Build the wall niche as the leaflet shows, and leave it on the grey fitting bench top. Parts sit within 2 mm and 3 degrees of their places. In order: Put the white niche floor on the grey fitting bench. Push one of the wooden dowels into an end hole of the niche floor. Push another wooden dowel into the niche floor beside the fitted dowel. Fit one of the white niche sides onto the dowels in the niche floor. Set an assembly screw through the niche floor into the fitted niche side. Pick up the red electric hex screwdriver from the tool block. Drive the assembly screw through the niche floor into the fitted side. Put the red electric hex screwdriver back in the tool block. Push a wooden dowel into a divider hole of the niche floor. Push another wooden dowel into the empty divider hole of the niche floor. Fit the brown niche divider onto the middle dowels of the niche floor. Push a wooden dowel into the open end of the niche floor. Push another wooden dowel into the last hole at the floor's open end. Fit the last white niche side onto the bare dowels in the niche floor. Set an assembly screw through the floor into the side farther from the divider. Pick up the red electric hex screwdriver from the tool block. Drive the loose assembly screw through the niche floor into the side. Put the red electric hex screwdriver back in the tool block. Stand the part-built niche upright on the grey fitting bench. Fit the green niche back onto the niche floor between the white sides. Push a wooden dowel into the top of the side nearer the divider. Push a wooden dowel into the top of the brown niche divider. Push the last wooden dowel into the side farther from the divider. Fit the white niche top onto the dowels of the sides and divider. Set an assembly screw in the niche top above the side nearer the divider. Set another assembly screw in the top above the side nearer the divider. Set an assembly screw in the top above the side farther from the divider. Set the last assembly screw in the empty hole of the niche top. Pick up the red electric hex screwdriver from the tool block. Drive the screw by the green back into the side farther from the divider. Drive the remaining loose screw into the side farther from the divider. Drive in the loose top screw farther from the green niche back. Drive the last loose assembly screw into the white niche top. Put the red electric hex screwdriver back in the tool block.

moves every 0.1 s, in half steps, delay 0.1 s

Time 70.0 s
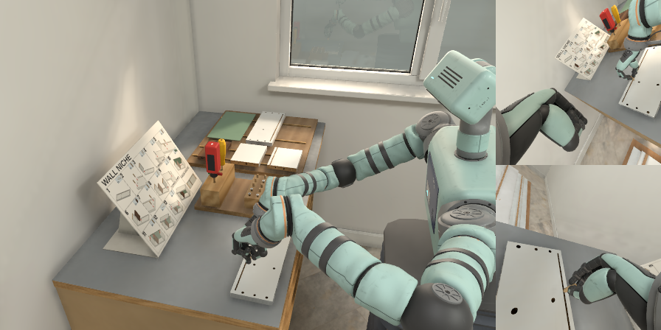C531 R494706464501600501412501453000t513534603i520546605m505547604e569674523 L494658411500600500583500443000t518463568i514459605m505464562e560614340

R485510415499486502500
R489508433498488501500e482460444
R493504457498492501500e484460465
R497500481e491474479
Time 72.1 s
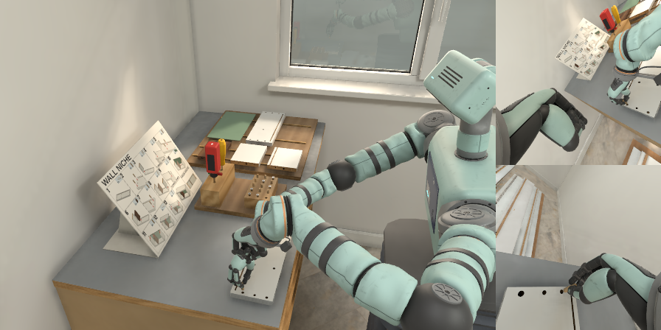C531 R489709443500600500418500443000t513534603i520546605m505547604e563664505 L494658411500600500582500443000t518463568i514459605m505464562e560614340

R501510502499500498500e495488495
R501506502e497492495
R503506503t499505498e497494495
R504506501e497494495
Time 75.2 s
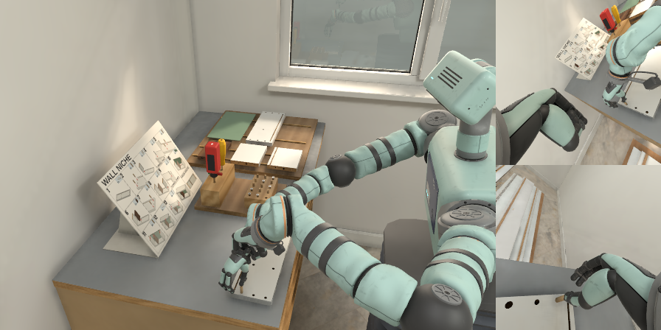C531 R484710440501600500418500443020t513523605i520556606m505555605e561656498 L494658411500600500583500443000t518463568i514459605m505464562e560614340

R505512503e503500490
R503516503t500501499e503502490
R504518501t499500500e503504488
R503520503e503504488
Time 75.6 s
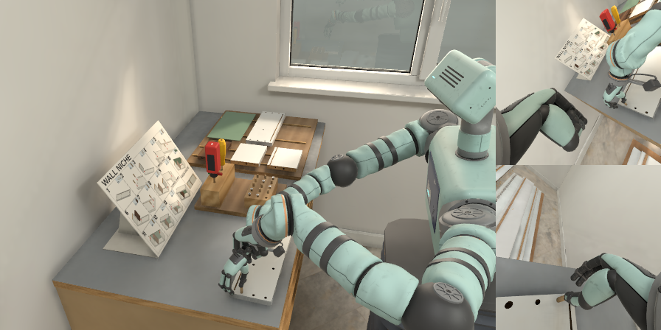C531 R485711440500600500418500443020t513523604i520556606m505555605e561655497 L494658411500600500582501443000t518463568i514459605m505464562e560614340

R503522503e505504489
Re504508493
R501522502t500501501
Rt501500501
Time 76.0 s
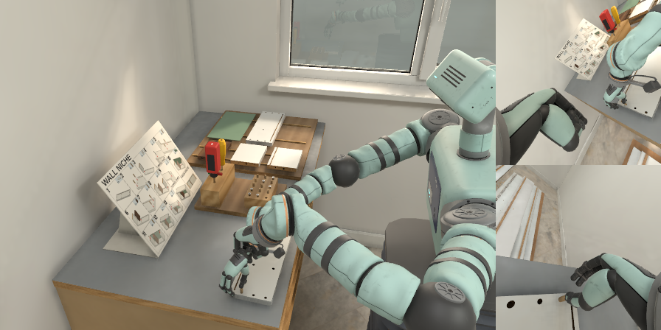C531 R485712440501600500418501443019t512524604i520556606m505555605e562654495 L495658411499600500582501443000t518463568i514459605m505464562e559614340

hold
hold
R501500504
R502480507t502500501e488490538
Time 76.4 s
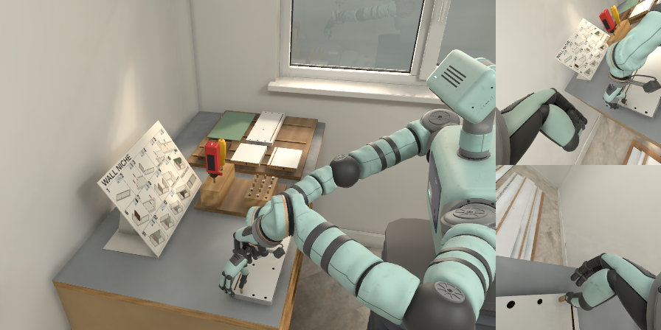C531 R485712440501600500418501443020t512523604i520556606m505555605e562654494 L495658411500600500582501443000t518463568i514459605m505464562e559614340

R506466526499504504500t501499501e482482568 L501496502
R517460552499506502500e484484593
R529468578498510499500e492492608
R531480593498512499500t500500499e504504609
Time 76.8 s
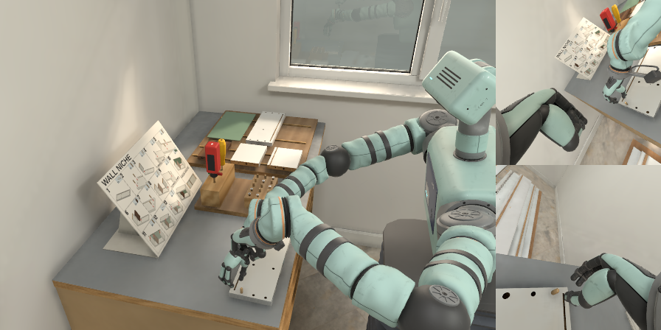C531 R485707445500600501416500445020t513523605i520556606m505555605e558651509 L494658411500600500582500443000t518463568i514459605m505464562e560614340

R528486598500514500500e515506601
R526488598500514500500
R526488598501514498500
R527488600501514498500
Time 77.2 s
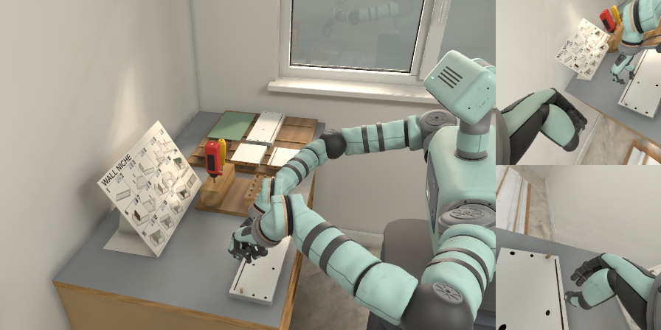C531 R491704466499600500411499454020t513523604i520556606m505555605e561651533 L494658411500600500582501443000t518463568i514459605m505464562e560614340

R527488600500514500500
R525488600500514500500
R525488600501514498500
R526488598501512498500
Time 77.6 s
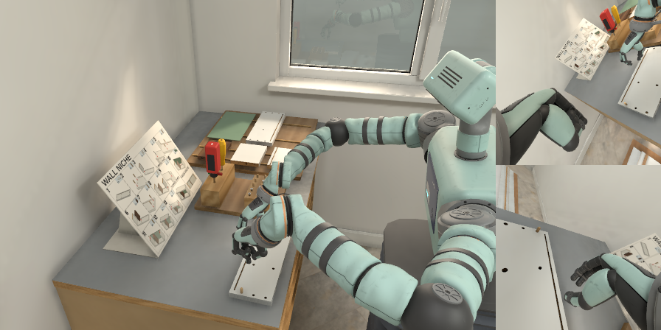C531 R496702488499600500407499464020t513523604i520556606m505555605e569650551 L494658411500600500582500443000t518463568i514459605m505464562e560614340

R526488596501512498500
R528488598500514500500
R526488598500514500500e550478554
R526488596501514498500
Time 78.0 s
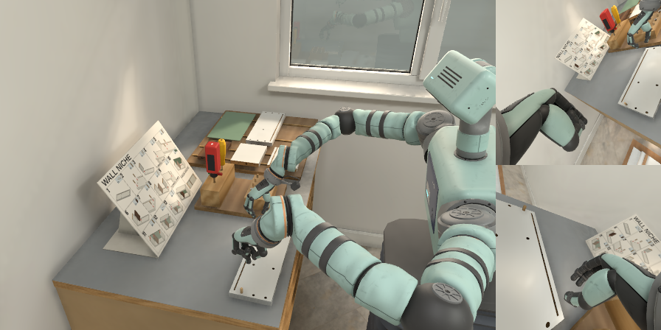C531 R502700510500600500404499474020t513523604i520556606m505555605e579647566 L494658411500600500582500443000t518463568i514459605m505464562e560614340

R526488596501514498500
R526488596500514500500
R525490585500512500500
R520490573500510500500
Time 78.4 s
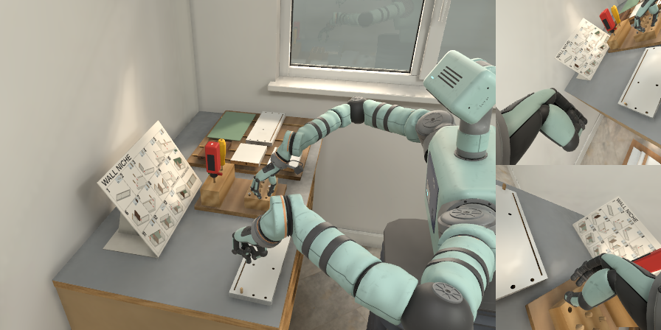C531 R507698531500600500401500484020t513523604i520556606m505555605e591643577 L494658411500600500582500443000t518463568i514459605m505464562e560614340

R515492554502508501500
R510494534
R506496518501502498500
hold
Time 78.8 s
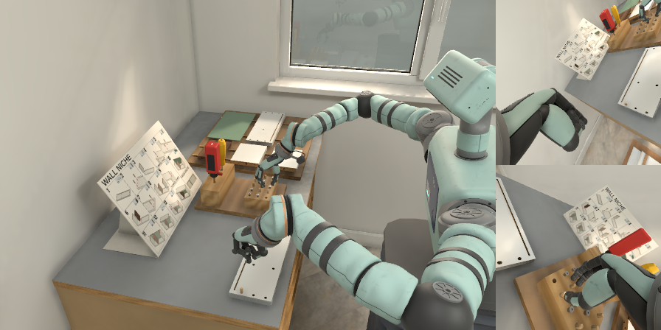C531 R510697544500600500401500490020t513523604i520556606m505555605e598640581 L494658411500600500582500443000t518463568i514459605m505464562e560614340

hold
hold
R502498499
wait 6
R501498498
hold
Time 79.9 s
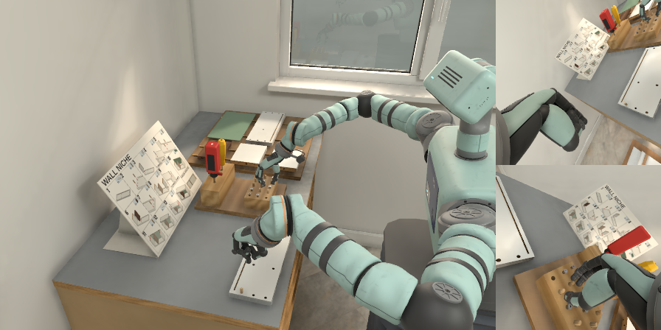C531 R510697544500600500400500490020t513523604i520556606m505555605e598640581 L494658411500600500582500443000t518463568i514459605m505464562e560614340

hold
hold
R504508499
R504518499
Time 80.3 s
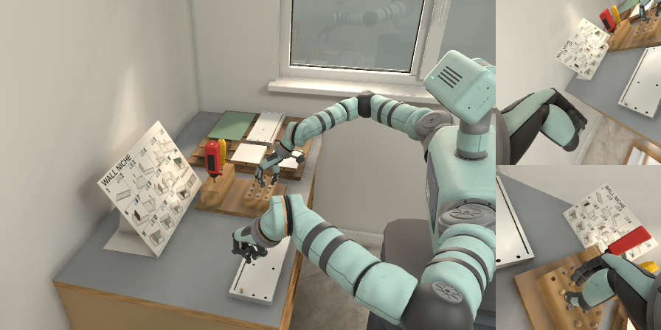C531 R510697544500600500400500490020t513523604i520556606m505555605e598640581 L494658411500600500582500443000t518463568i514459605m505464562e560614340

R502522501
R502520501
R504518501
R504516501
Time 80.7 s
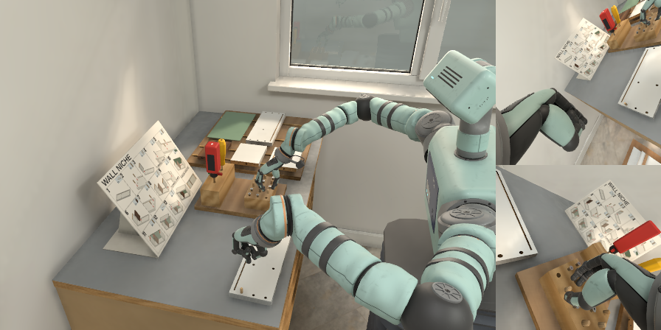C531 R510702544501600500400501490020t513523604i520556606m505555605e598643580 L494658411500600500582500443000t518463568i514459605m505464562e560614340

R502508499
hold
Rm500501501
hold
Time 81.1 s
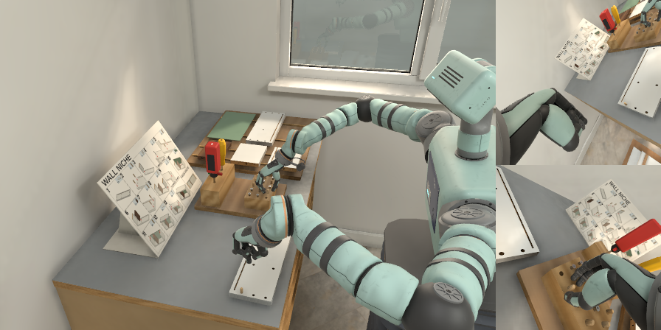C531 R511704544500600500400500490019t513523604i520556606m505555605e598644580 L494658411500600500582501443000t518463568i514459605m505464562e560614340

Rt499502501i500495500m500499501
Rt499504500i500493499m500496500
Ri500493499m500496500
Rt500505500i500495500m500495500
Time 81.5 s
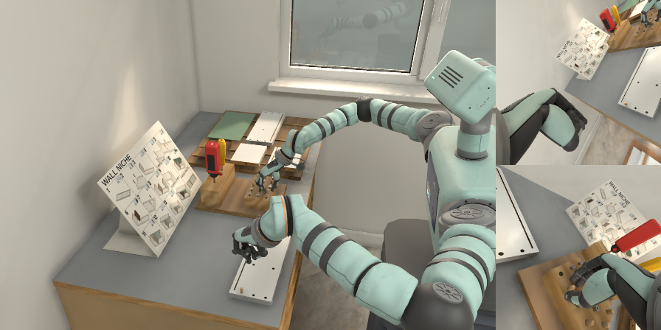C531 R511704544500600500400500490013t512525605i520551605m505552605e598644580 L494658411500600500582500443000t518463568i514459605m505464562e560614340

Rt500504500i500497500m500496500
Rt500504500
Ri500498499
Rt501506498i499496499m500497499
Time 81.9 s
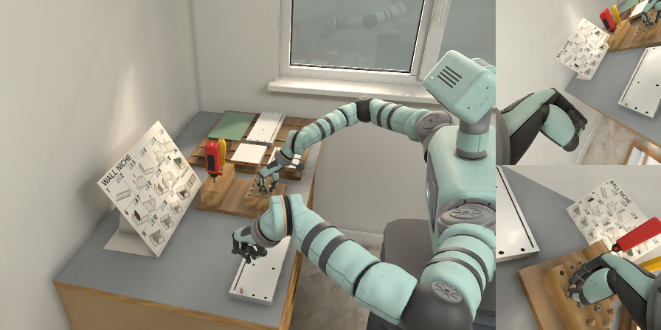C531 R511704544500600500400500490005t513530604i520547605m505548605e598644580 L494658411500600500582500443000t518463568i514459605m505464562e560614340

Rt500501500i500499500m500500501
Rt500504499i500498500m500498500
Rt501506498i499497499m500497499
Rm500497498
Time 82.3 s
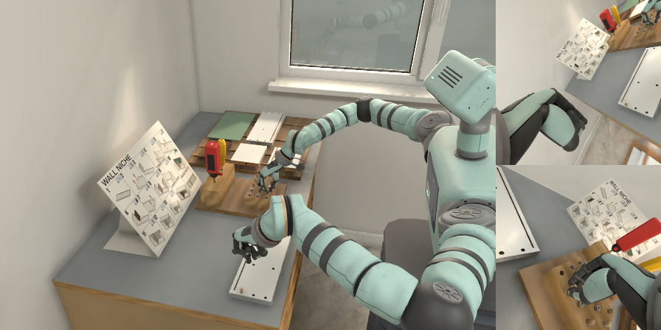C531 R511704544500600500400500490002t513532604i520546605m505547605e598644580 L494658411500600500582500443000t518463568i514459605m505464562e560614340

Rt500505499
Rt500503499i500498499
Rt500504499i500497499
Ri500498499
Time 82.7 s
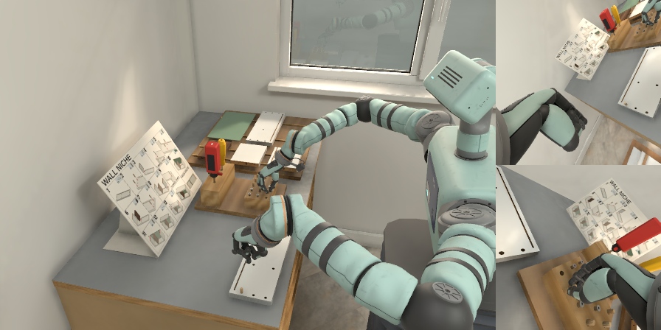C531 R511704544500600500400500490001t513533604i520545605m505546604e598644580 L494658411500600500582500443000t518463568i514459605m505464562e560614340

Rt500504499
R502484501t500503499m500498500
R502468501
R502454492i500499500
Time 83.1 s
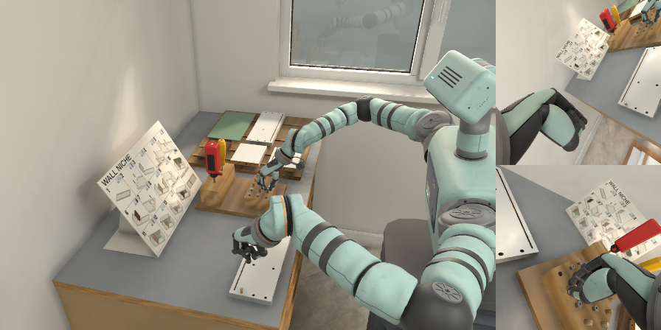C531 R511702544500600500400500490001t513533604i520545605m506547605e598644580 L494658411500600500582500443000t518463568i514459605m505464562e560614340

R501446482500498500500
R498462454500492500500t500502499m500499499
R497492418500488500500t500501500i500499500
R497508402500486500500
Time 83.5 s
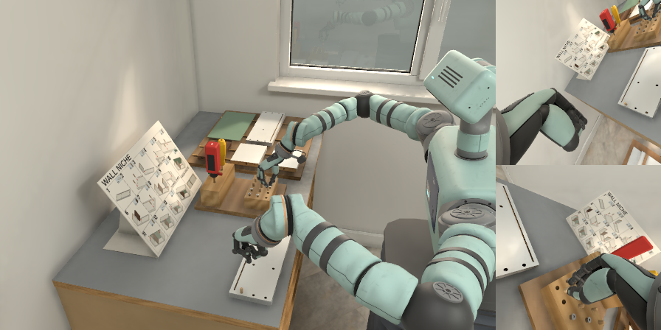C531 R510694536500600500401500486001t513532604i520545605m506547605e596640580 L494658411500600500582500443000t518463568i514459605m505464562e560614340

R496512398500486500500
R496512398499486502500e449518460
R496512398499486502500t500501500i499500500
R498512398500486500500
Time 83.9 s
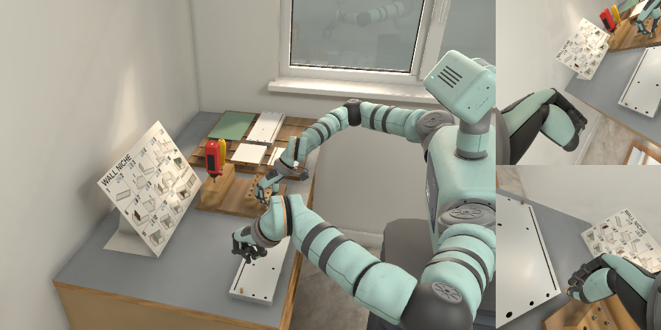C531 R509698514500600500403500476001t513532604i520545605m506547605e586644572 L494658411500600500583500443000t518463568i514459605m505464562e560614340

R498512398498486499500
R495514400498484499500
R495512400500484500500
R497512400499486502500
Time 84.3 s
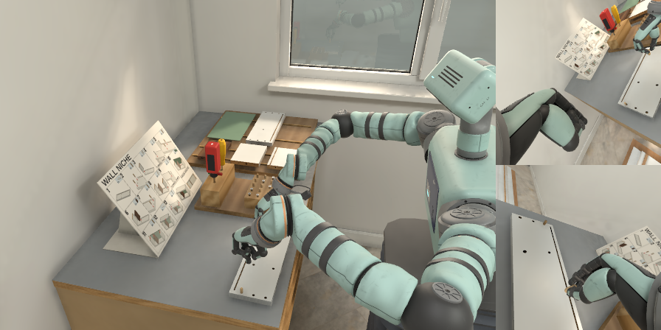C531 R507701491501600500407501464002t513531605i520545605m506547605e575649560 L494658411500600500583500443000t518463568i514459605m505464562e560614340

R497512400498486501500m499500500
R495510400499486502500
R497512400499486502500t500501500
R497512400500486500500
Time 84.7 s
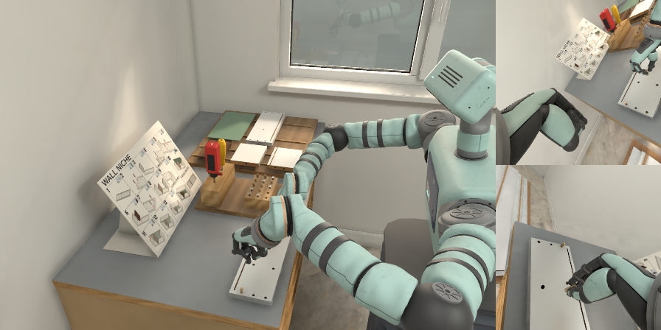C531 R506704468500600501411500455002t513532605i520545605m505547605e566653544 L494658411500600500583500444000t518463568i514459605m505464562e560614340

R495510400500486500500m501500500
R498510406498486501500
R499510417498488501500e486504426
R498506437499490502500
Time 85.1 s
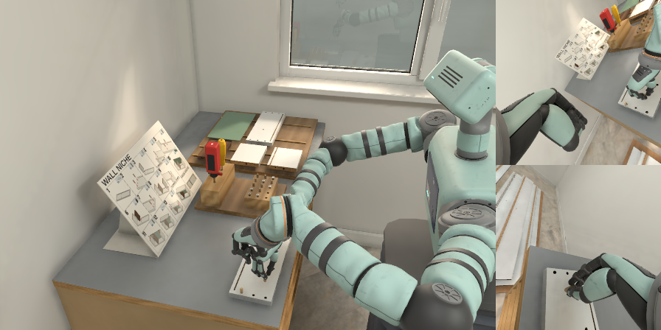C531 R505708446501600500416501445002t513531605i520545605m505547605e561655526 L494658411500600500583500443000t518463568i514459605m505464562e560614340

R501502459499494502500
R501498480498496501500
R502498494
hold
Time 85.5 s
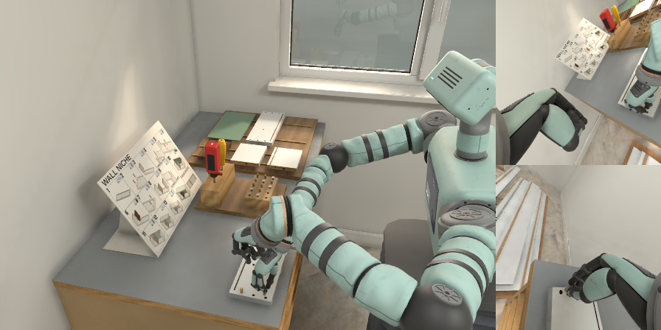C531 R504709438500600500419500442002t513531605i520545605m506547605e559655516 L494658411500600500582500443000t518463568i514459605m505464562e560614340

hold
hold
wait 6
R503496503
hold
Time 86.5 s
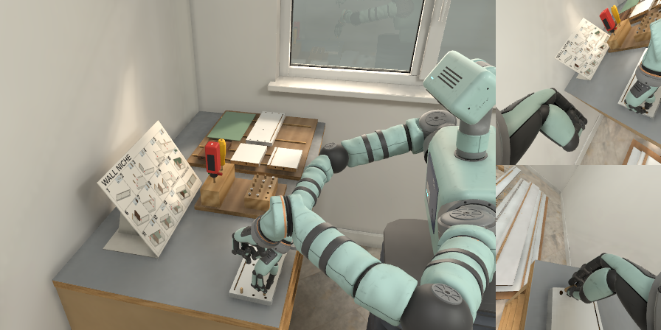C531 R504709438500600500419500442002t513531605i520545605m506547605e560656516 L494658411500600500582500443000t518463568i514459605m505464562e560614340

R503496503
Rt500501499
hold
hold
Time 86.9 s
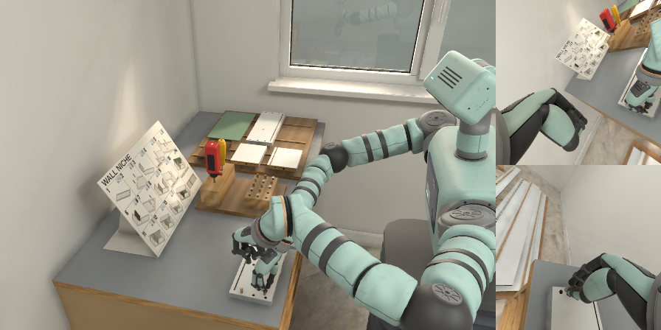C531 R505709438500600500419500442002t513531605i520545605m506547605e560655516 L494658411500600500582500443000t518463568i514459605m505464562e560614340

R504498501501500498500
R504500501499500496500m500499500
R501502502t500502500
R503504503499500496500
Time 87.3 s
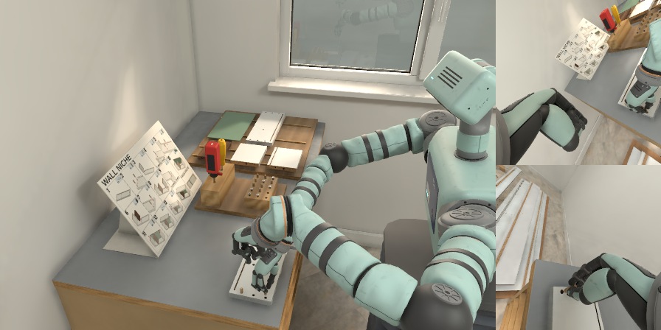C531 R505709438502600500419501441002t513531604i520545605m506547605e560656516 L494658411500600500582500443000t518463568i514459605m505464562e560614340

R503504503497500495500
R503504503
R503504503499500498500
R504506501
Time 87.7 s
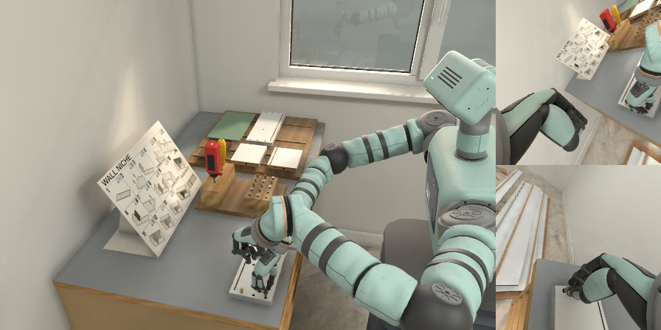C531 R505711438504600498419503441002t513532605i520546605m506547605e560657516 L494658411500600500582500443000t518463568i514459605m505464562e560614340

R502506501t500501500
R501506502
hold
R504500501
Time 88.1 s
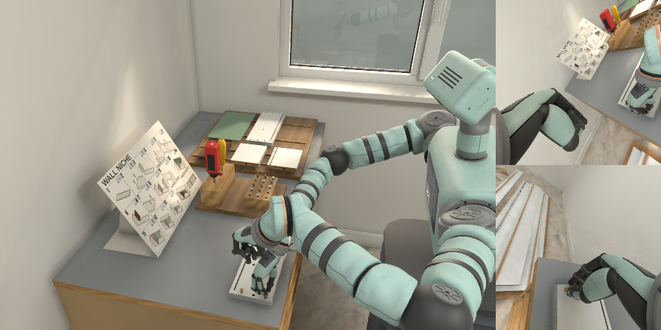C531 R505713438506600498419503441002t513532605i520546605m506547605e560657515 L494658411500600500582500443000t518463568i514459605m505464562e560614340

hold
hold
hold
Rt500501500
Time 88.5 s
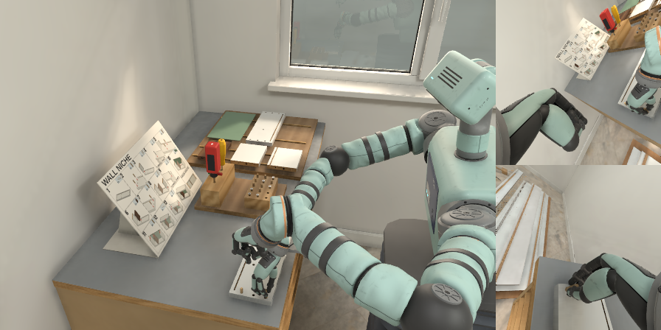C531 R505713438506600498419503441002t513531605i520546605m506547605e560658515 L494658411500600500582500443000t518463568i514459605m505464562e560614340

Rt500499500i500501500m500501500
hold
Rt500498500i500502500m500502500
Rt500497500i500503500m500503500
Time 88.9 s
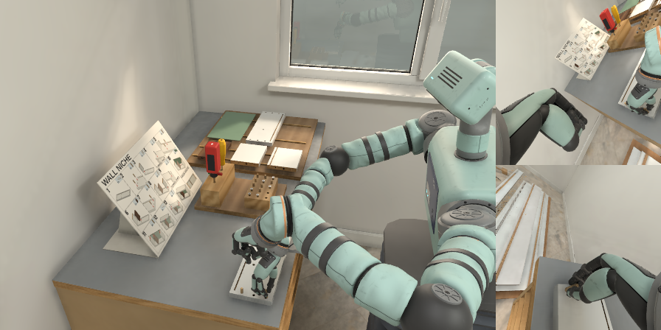C531 R505713438506600498419503441004t512531605i520546605m506548605e560658515 L494658411500600500582500443000t518463568i514459605m505464562e560614340

Rt500496500i500505500m500504500
Rt500493500i500508500m500507500
hold
hold
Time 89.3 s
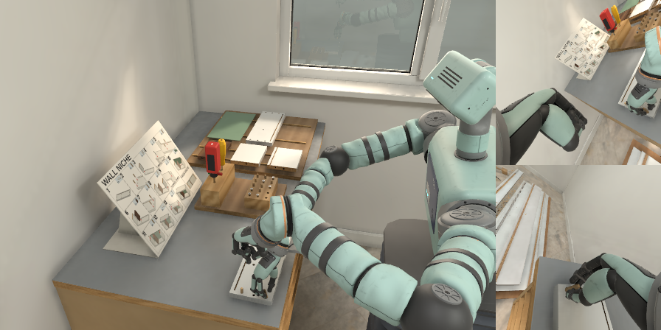C531 R505713438506600498419503441012t512527605i520551605m506552605e560658515 L494658411500600500582500443000t518463568i514459605m505464562e560614340

Rm500501500
hold
hold
hold
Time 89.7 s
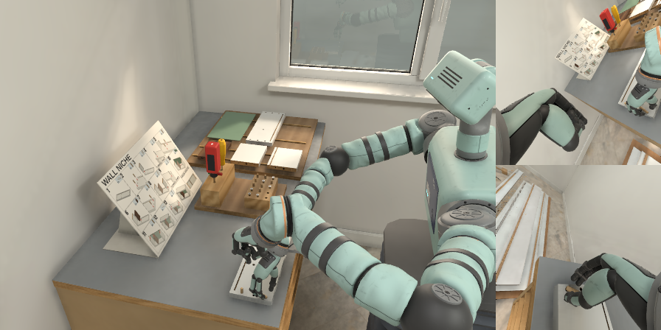C531 R505713438505600498419503441020t512523605i520555605m506556605e560658515 L494658411500600500582500443000t518463568i514459605m505464562e560614340

hold
R504490501501500502500
R504480501502500507500
R504478501502502507500
R504482501502502507500
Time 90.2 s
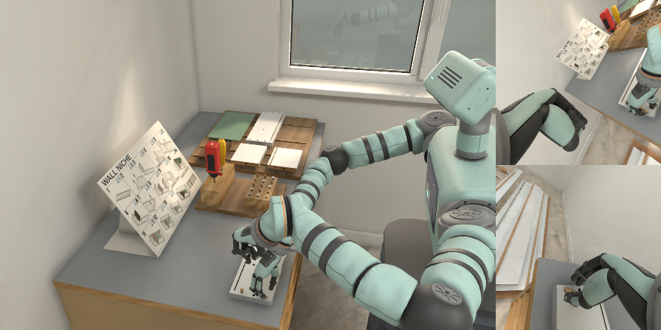C531 R505711438503600499419502441020t512523605i520555605m506556605e560657516 L494658411500600500582500443000t518463568i514459605m505464562e560614340

R497486497501500504500
R490490491
R487496488
R487500488
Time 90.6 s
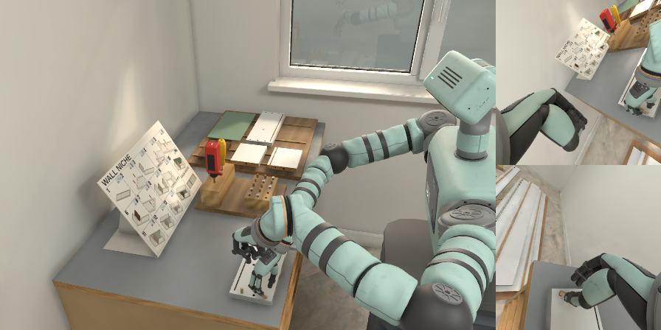C531 R504709437500600500419500442020t512523605i520555605m506556605e559656515 L494658411500600500582500443000t518463568i514459605m505464562e560614340

R493504494
R500508500
R501510502
R504510501
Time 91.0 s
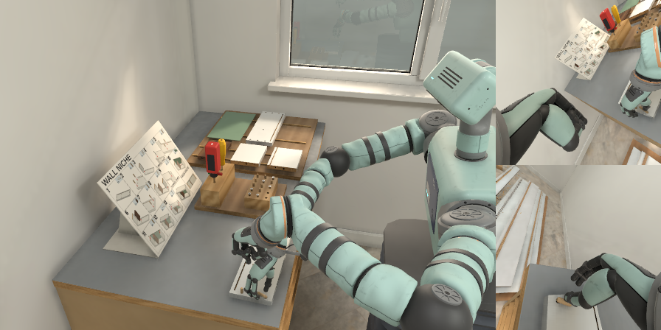C531 R501711435500600500419500442020t512523605i520555605m506556605e560656511 L494658411500600500583500443000t518463568i514459605m505464562e560614340

R504510501
R501508502
R501508502
R504508501
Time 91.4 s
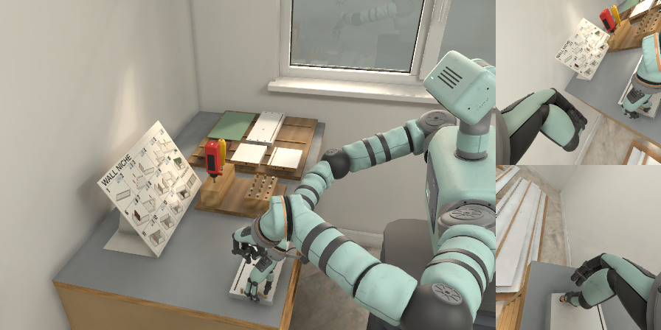C531 R501713435500600500419500442020t512523605i520555605m506556605e560658511 L494658411500600500582500443000t518463568i514459605m505464562e560614340

R504504501
hold
Rt500500499
Rt500501499
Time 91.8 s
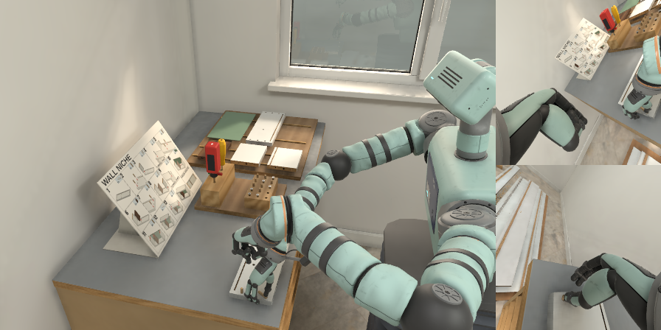C531 R501715435500600500419500442020t513523605i520555605m506556605e561658510 L494658411500600500582500443000t518463568i514459605m505464562e560614340

hold
R504494501
R504486501
R502476501
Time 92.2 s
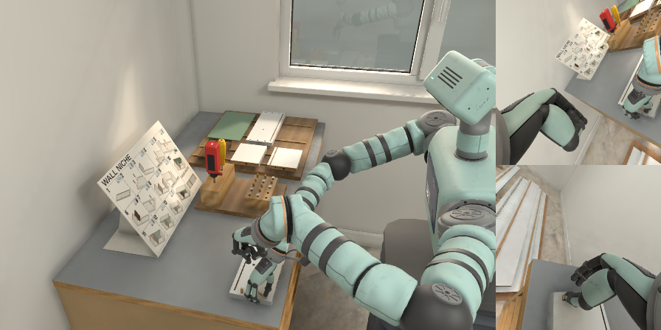C531 R501715435500600500419500442020t513523604i520555605m506556605e561658510 L494658411500600500582500443000t518463568i514459605m505464562e560614340

R502470501
R503472503
R503474503
R501478502
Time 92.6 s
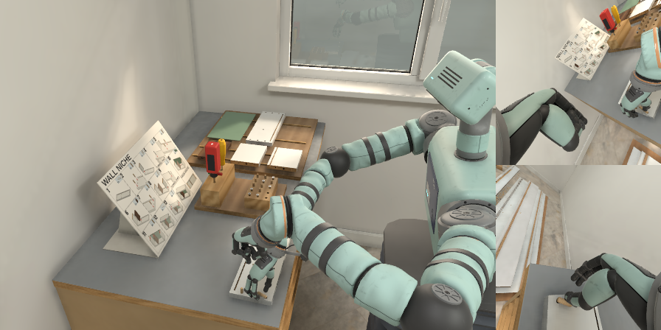C531 R501710435500600500419500442019t513523604i520555605m506556605e560656511 L494658411500600500582500443000t518463568i514459605m505464562e560614340

R502486501
hold
hold
hold
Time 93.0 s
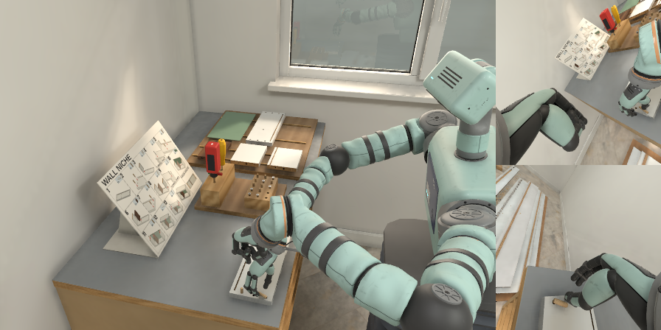C531 R501707435500600500419500442019t513523604i520555605m506556605e559655512 L494658411500600500582500443000t518463568i514459605m505464562e560614340

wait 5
R503502503
R503506503
R504506501
R504506501
R501508502
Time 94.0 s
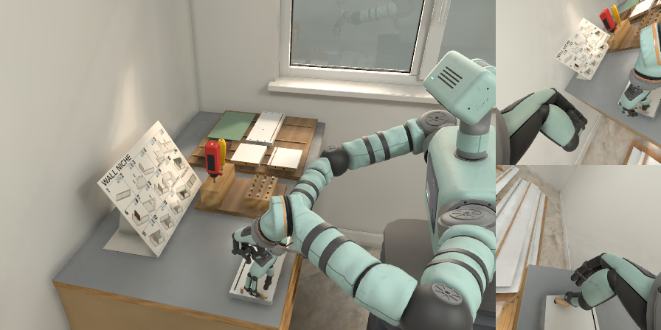C531 R501709435500600500419500442019t513523604i520555605m506556605e560656512 L494658411500600500582500443000t518463568i514459605m505464562e560614340

R501508502
R503506503
R503506503
R504506501
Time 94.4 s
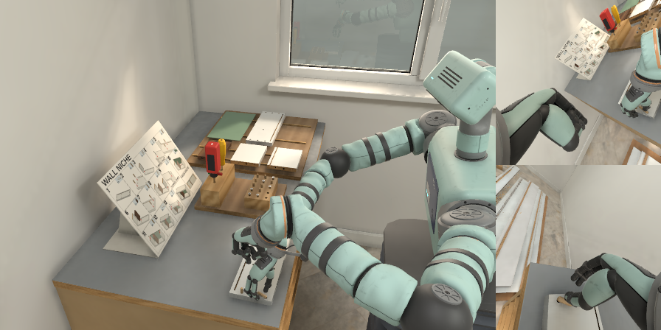C531 R501711435500600500419500442019t513523604i520555605m506556605e560657511 L494658411500600500582500443000t518463568i514459605m505464562e560614340

R504506501
R503508503
R501508502
R501506502
